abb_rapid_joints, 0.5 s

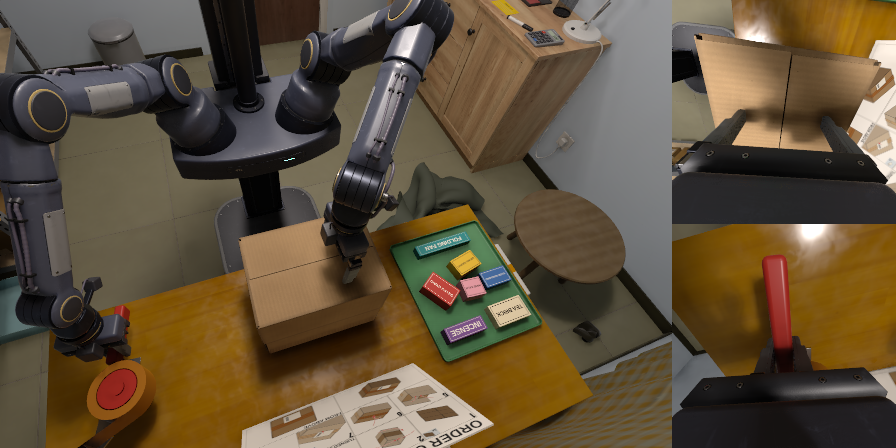R joints 20 50 -14 78 -1 37 -20, 539 -426 89, 14 4 -99, 12 99 6, 22. L joints -2 47 23 83 -35 63 129, 529 69 236, 0 -9 -100, 100 1 0, 109. Torso joints 565. Base. Camera 838 -96 918, -47 23 -85, 34 94 7
T_ROB_R: MoveAbsJ [19.7,50.4,-14.0,77.9,-1.2,37.0,-20.5], vmax, fine, tool0;
T_ROB_R: g_MoveTo 21.8;
T_ROB_L: MoveAbsJ [-1.8,47.0,23.2,82.6,-35.4,62.9,128.6], vmax, fine, tool0;
T_ROB_L: g_MoveTo 109.1;
Set_torso [564.9];
Set_base [0.0,0.0,0.0];

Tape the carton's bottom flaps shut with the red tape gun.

T_ROB_R: MoveAbsJ [19.8,47.5,-12.0,84.6,7.9,25.6,-9.7], vmax, fine, tool0;
T_ROB_R: g_MoveTo 0.2;
T_ROB_L: MoveAbsJ [-1.6,47.3,23.0,83.2,-35.6,62.1,128.8], vmax, fine, tool0;
T_ROB_L: g_MoveTo 110.0;
Set_base [0.1,0.0,0.0];
